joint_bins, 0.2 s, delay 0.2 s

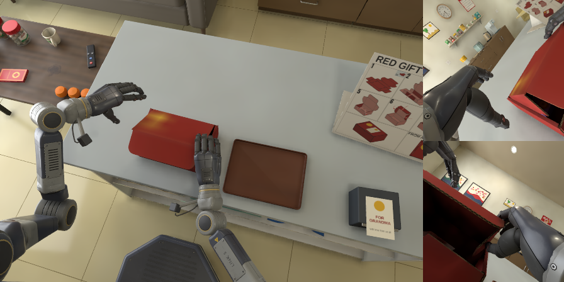R joints 80 42 -127 106 -86 -34 119, 510 -100 130, 82 27 -50, 47 17 86, 35, tips 14 26 125, 21 79 126, 4 71 126, -12 69 122, -28 71 109. L joints 21 30 -14 103 42 -80 -31, 556 146 182, 33 -21 -92, -72 57 -39, 96, tips 15 12 123, 21 -106 124, 4 -106 125, -12 -107 122, -28 -104 102. Torso joints 588. Base. Camera 202 -251 952, 37 14 -92, 26 -96 -4

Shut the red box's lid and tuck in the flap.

128 128 128 128 128 128 128 86 128 128 128 128 128 128 128 128 128 128 128 128 128 128 128 119 152 119 106 120 109 138 255 128 128 128 128 128 128 128 128 128 128 128 128 128 128 128 128 128 128 128
